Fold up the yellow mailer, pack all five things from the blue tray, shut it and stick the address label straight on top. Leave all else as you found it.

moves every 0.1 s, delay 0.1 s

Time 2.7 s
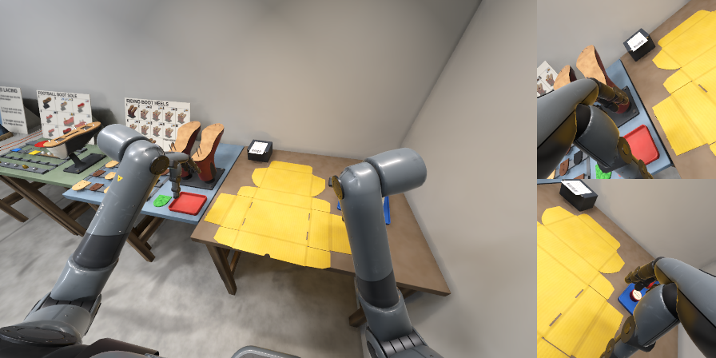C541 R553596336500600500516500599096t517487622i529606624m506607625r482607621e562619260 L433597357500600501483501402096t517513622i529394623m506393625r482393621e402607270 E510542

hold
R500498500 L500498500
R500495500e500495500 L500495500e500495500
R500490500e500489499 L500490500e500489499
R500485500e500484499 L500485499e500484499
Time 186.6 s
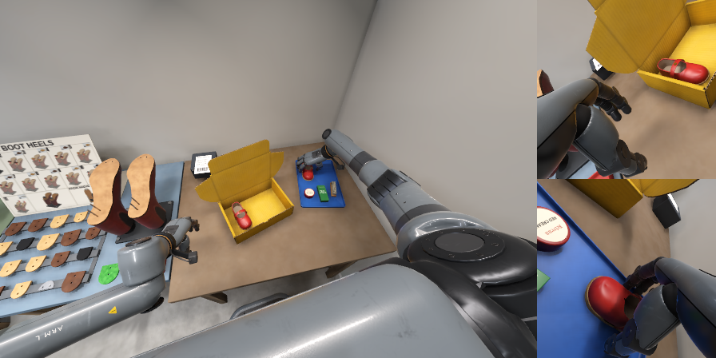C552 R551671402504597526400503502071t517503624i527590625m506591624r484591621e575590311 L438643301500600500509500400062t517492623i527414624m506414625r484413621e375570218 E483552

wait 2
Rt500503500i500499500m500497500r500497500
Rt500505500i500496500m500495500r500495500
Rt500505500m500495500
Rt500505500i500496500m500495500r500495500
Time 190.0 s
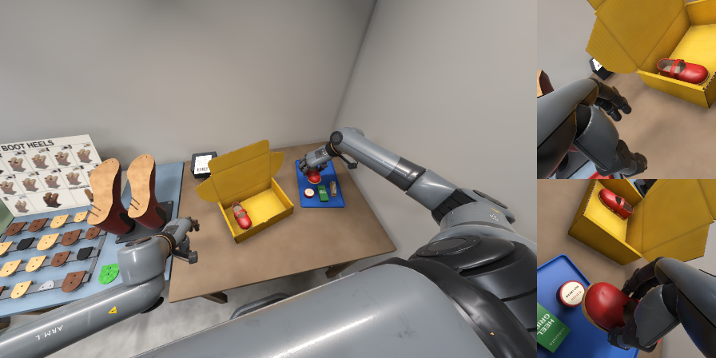C552 R546648373506596528402510484046t517514624i526576625m506579625r485574621e607582288 L438643301500600500509500400062t517492623i527414624m506414625r484413621e375570219 E483552

R464501453500488496500
R452501463500487496500
R445499469501487496500
R441500472501488497500
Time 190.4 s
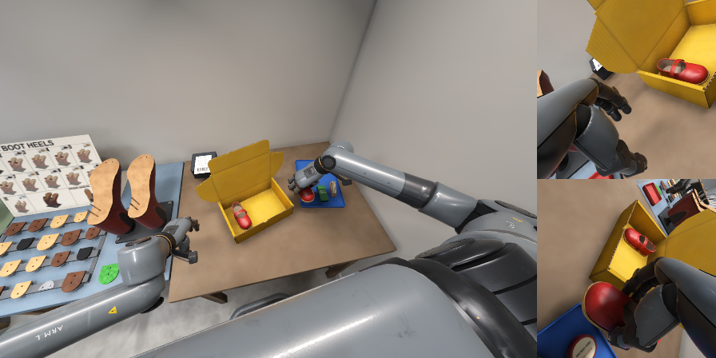C552 R529649353506595530407517466046t517514624i526576625m506579625r485574621e606584288 L438643301500600500509500400062t517492623i527414624m506414625r484413621e375570218 E483552

R436500483500493498500
R436503497
R456518513
R478533521500499501500
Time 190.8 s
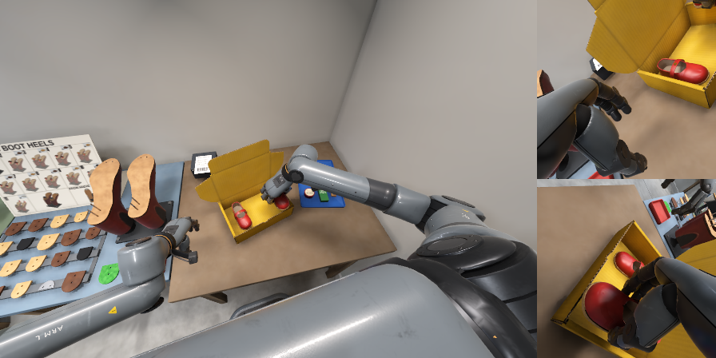C552 R505649348507595531411520459046t517514624i526576625m506579625r485574621e595592296 L438643301500600500509500400062t517492623i527414624m506414625r484413621e375570218 E483552

R493537516
R500533506
R503526500
R502520499
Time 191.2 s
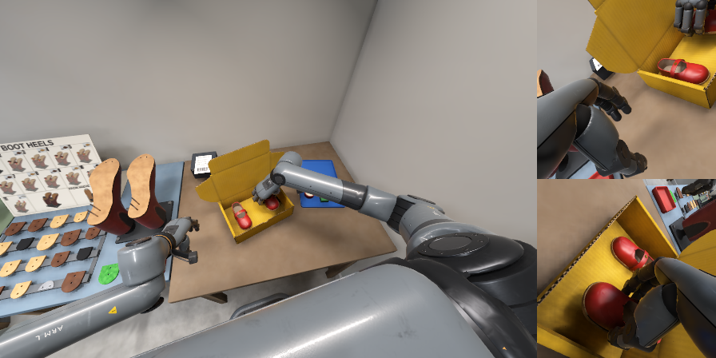C552 R499665354506595531411519458046t517514624i526576625m506579625r485574621e585599298 L438643301500600500509500400062t517492623i527414624m506414625r484413621e375570218 E483552

R501514500
R500509500
hold
hold
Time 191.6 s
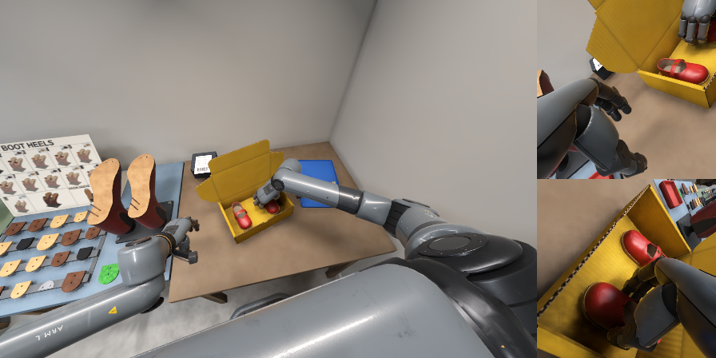C552 R499670354506595531411519458046t517514624i526576625m506579625r485574621e584600297 L438643301500600500509500400062t517492623i527414624m506414625r484413621e375570218 E483552

Rt500517497r500498500
hold
hold
hold
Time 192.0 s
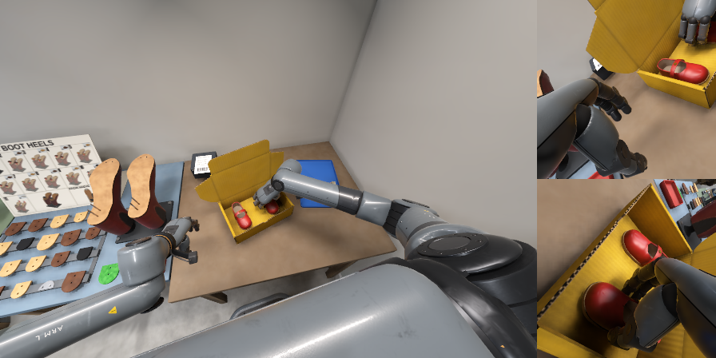C552 R499670354506595531411519458046t517514624i526576625m506579625r485574621e584600297 L438643301500600500509500400062t517492623i527414624m506414625r484413621e375570218 E483552

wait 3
R500499501t500508499i500496499m500497499r500498500
R500498501t500500501i500499500m500499500r500499500
R500497500t500499500i500501500m500501500r500501500
R500495499t500499500i500502500m500502500r500502500
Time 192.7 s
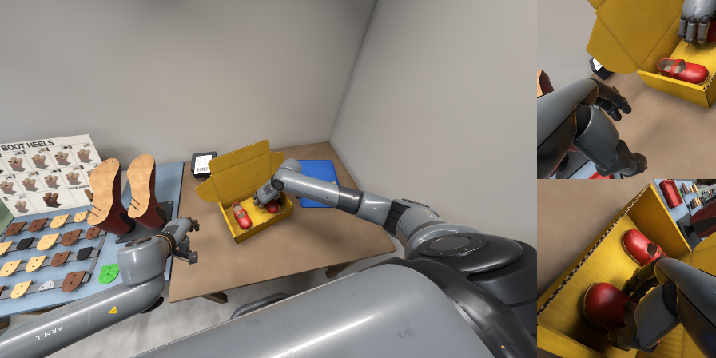C552 R499670354506595531411519458048t517513624i526576624m506579625r485574621e584600297 L438643301500600500509500400062t517492623i527414624m506414625r484413621e375570218 E483552

R500489500t500499499i500503500m500503500r500503500
R501480500t500498500i500503500m500503500r500503500
R501469499i500505500r499507500
R503461496
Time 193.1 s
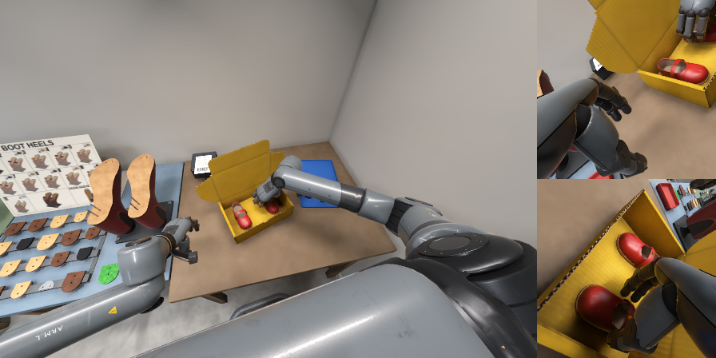C552 R500663354505595531411519458054t517511624i526579624m506582625r485578621e587597298 L438643301500600500509500400062t517492623i527414624m506414625r484413621e375570218 E483552

R513461490
R526467485
R542484488500502500500
R553499496499505500500
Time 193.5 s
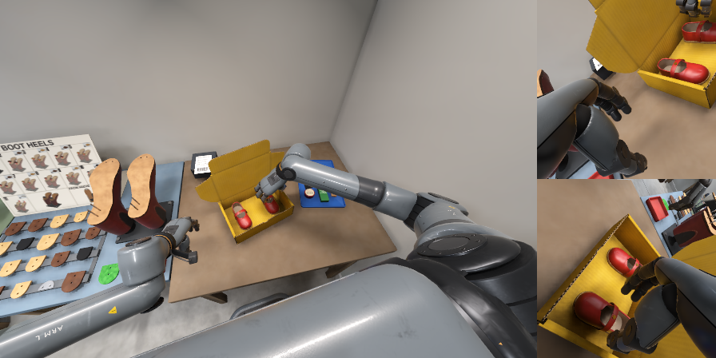C552 R508648349505595532411519458056t517510624i527582624m506583625r484583621e599589294 L438644301500600500509500400062t517492623i527414624m506414625r484413621e375570218 E483552

R546505505498515502500
R533505513498525505500
R526505516498530505500
R524504515497531505500e507506479
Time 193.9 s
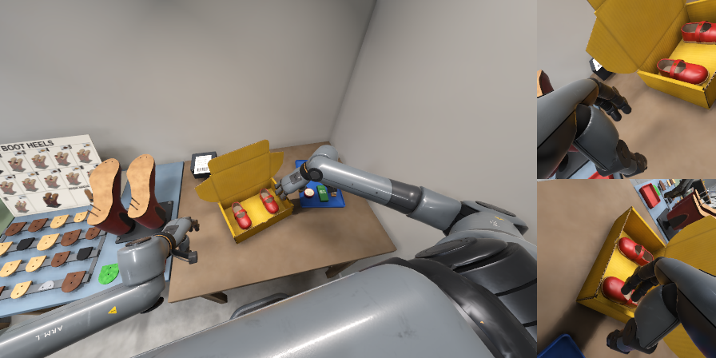C552 R524649351508596528403514478056t517510624i527582624m506583625r484583621e606586286 L438643301500600500509500400062t517492623i527414624m506414625r484413621e374570218 E483552

R522504514497531505500
R522504514498531505500
R521504514498532505500
R519504512498531505500
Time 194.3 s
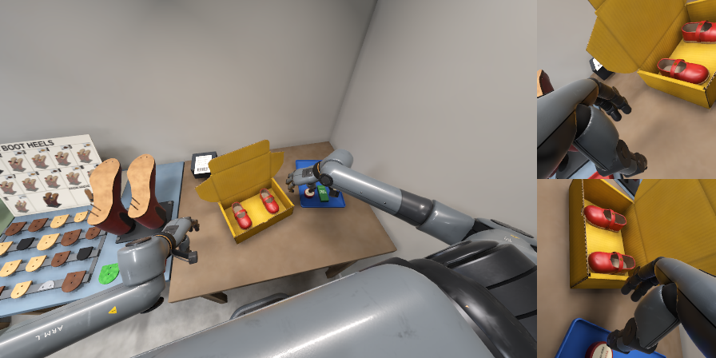C552 R536651359512598518405506531056t517510624i527582624m506583625r484583621e609590275 L438643301500600500509500400062t517492623i527414624m506414625r484413621e375570218 E483552

R516504511498531505500
R514504511498531505500
R513504510498531505500
R511503510499531505500
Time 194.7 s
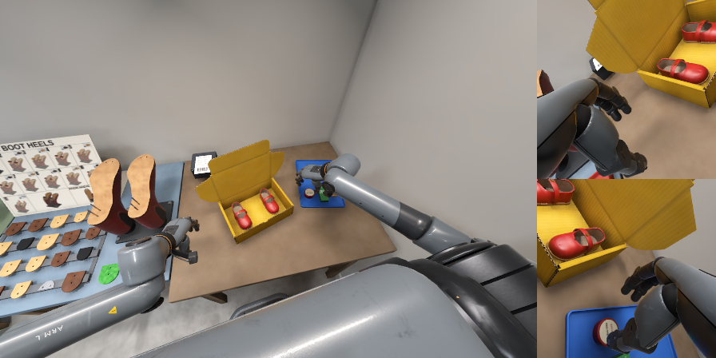C552 R542653363510599509425501567056t517510624i527582624m506583625r484583621e606596270 L438644301500600500509500400062t517492623i527414624m506414625r484413621e375570218 E483552

R509504508498531505500
R506503508498531505500
R503503507498531504500
R501502505498529504500
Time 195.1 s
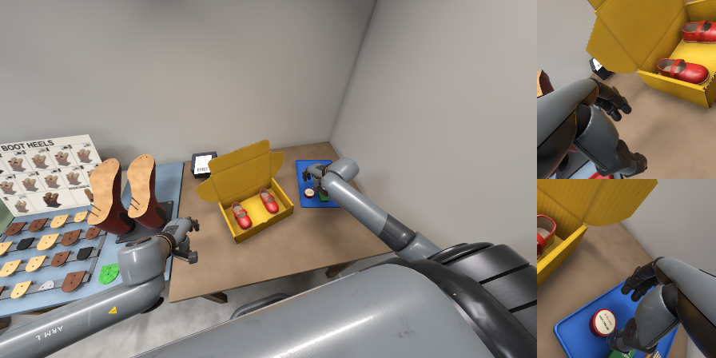C552 R546654367503600502470499595056t517510624i527582624m506583625r484583621e594609263 L438643301500600500509500400062t517492623i527414624m506414625r484413621e375570218 E483552

R499501503499518503500
hold
hold
hold
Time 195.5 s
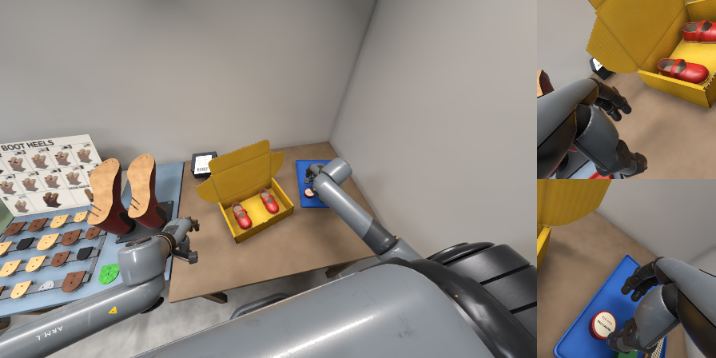C552 R546655368499600500491500600056t517510624i527582624m506583625r484583621e590613263 L438644301500600500509500400062t517492623i527414624m506414625r484413621e375570218 E483552

hold
R499513501t500498500i500503500m500502500r500503500
R499525502t500496500i500505500m500504500r500504500
R499529501t500497500
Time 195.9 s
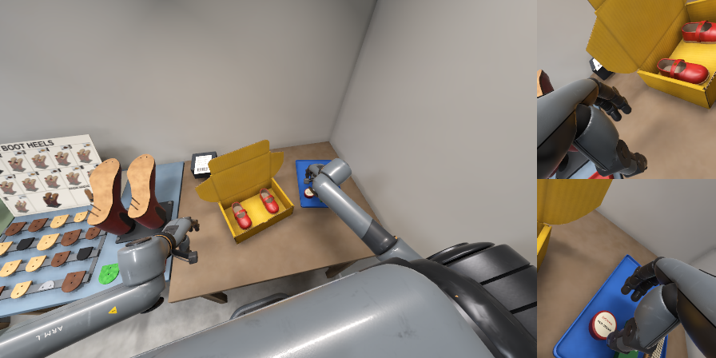C552 R546659368500600500491500600059t517509624i527584624m506584625r484585621e588613263 L438643301500600500509500400062t517492623i527414624m506414625r484413621e375570218 E483552

R500528500r500502500
R500524499
R500518499
R500512500
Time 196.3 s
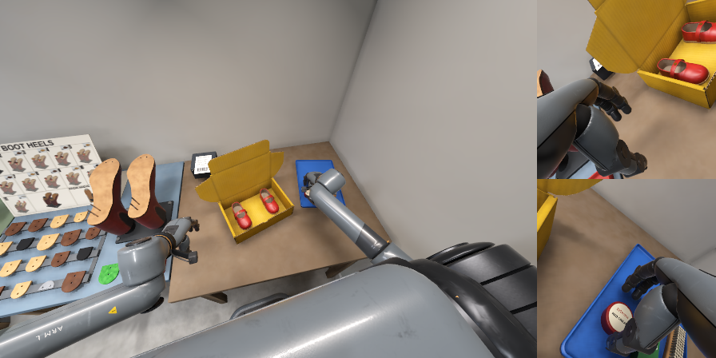C552 R546670368500600500491500600064t516507624i527587624m506587625r484587621e586615262 L438643301500600500509500400062t517492623i527414624m506414625r484413621e375570218 E483552

R500507500
R500503500
R500501500
hold
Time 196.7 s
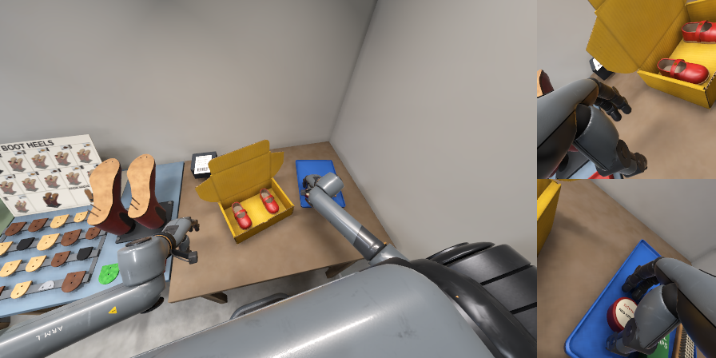C552 R546673368500600500491500600064t516507624i527587624m506587625r484587621e585615262 L438644301500600500509500400062t517492623i527414624m506414625r484413621e375570218 E483552

hold
Rt500502500i500496500m500497500r500497500
Rt500504500i499494500m500495500r500495500
Rm500495500
Rt500504500i499495500m500495500r500495500
Rt500504500i500495500m500495500r500495500
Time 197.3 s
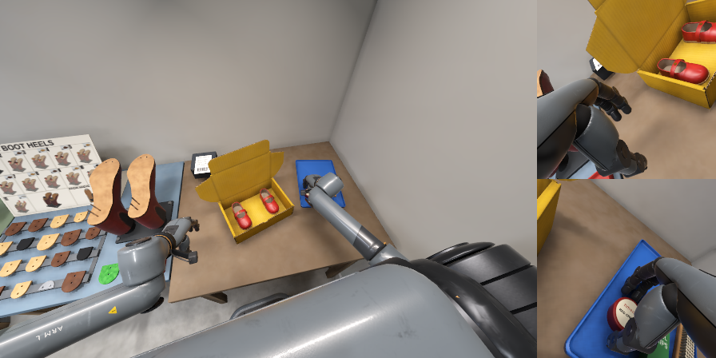C552 R546673368500600500491500600055t517510624i527582624m506582625r484583621e585615262 L438644301500600500509500400062t517492623i527414624m506414625r484413621e375570218 E483552

Rt500504500i500495500m500495500r500495500
Rt500504500i500495500m500495500r500495500
Rt500504500i500495500m500495500r500495500
Rt500504500i500496500m500495500r500495500
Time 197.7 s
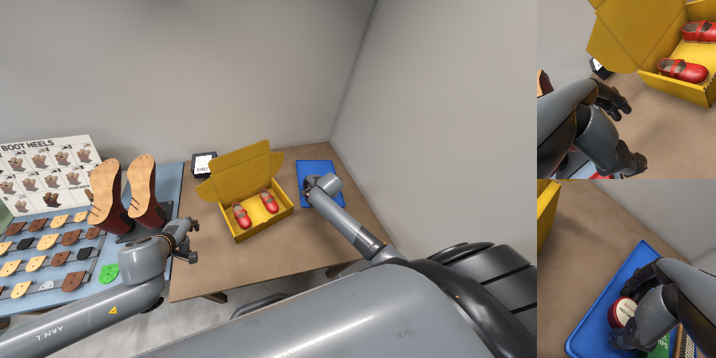C552 R546673368500600500491500600046t517514624i526576625m506577625r485577621e585615262 L438644301500600500509500400062t517492623i527414624m506414625r484413621e375570218 E483552

Rt500499500i500495500m500499500r500495500
Rt500502499i500500501m500499499r501494500
Rt501508499i500498500m500498499
Rt501515498i500495499m500496499r500498500
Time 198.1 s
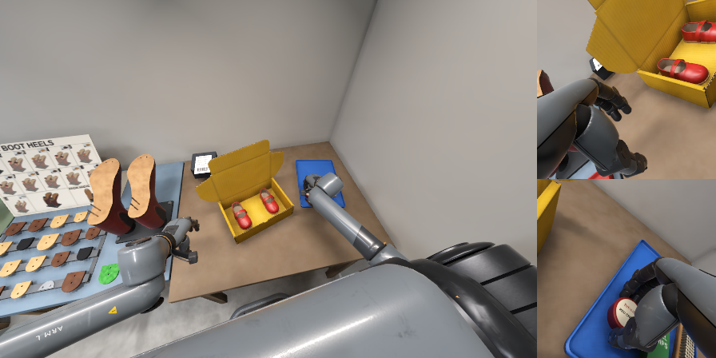C552 R546673368500600500491500600043t517514624i526573625m506575625r485570621e585615262 L438644301500600500509500400062t517492623i527414624m506414625r484413621e375570218 E483552

Rt501517498i499492498m500494499
R500499500
R500495500t501511499i499493499r500498500
R500489500
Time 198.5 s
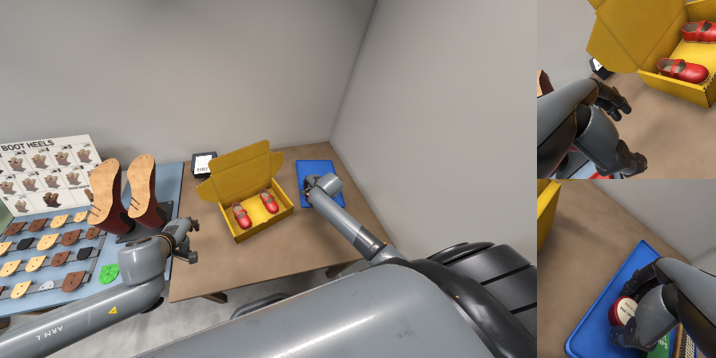C552 R546673368500600500491500600040t516517623i526573625m506575625r486568621e585615262 L438644301500600500509500400062t517492623i527414624m506414625r484413621e375570218 E483552

R500480500
R500471500
R500465500
R501464500
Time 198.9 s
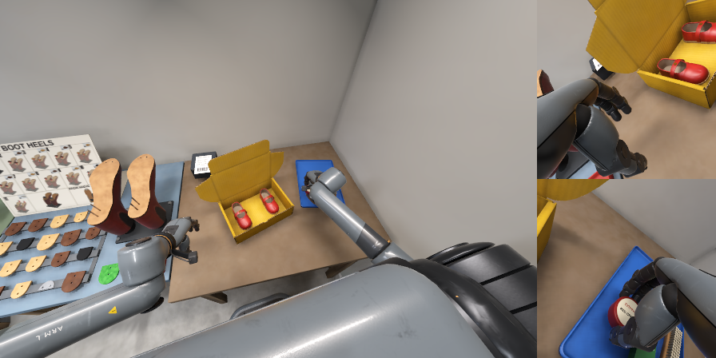C552 R546664368500600500491500600041t516516624i526572625m506574625r486567621e587614262 L438644301500600500509500400062t517492623i527414624m506414625r484413621e375570218 E483552

R500476500
hold
hold
hold
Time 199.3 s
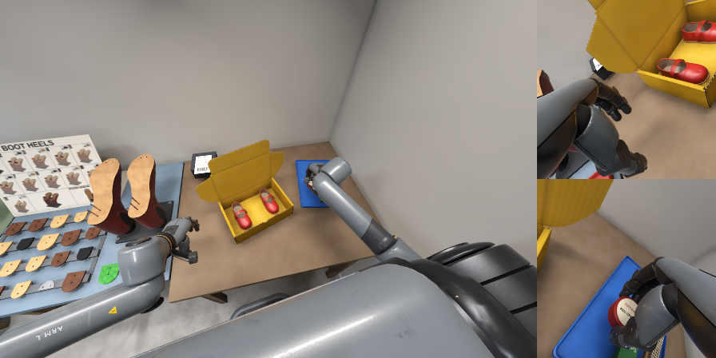C552 R546654368500600500491500600041t516516624i526572625m506574625r486566621e589613263 L438644301500600500509500400062t517492623i527414624m506414625r484413621e375570218 E483552

hold
R500497497500487500500
R500494494500474500500
R498493492500469500500t502513498
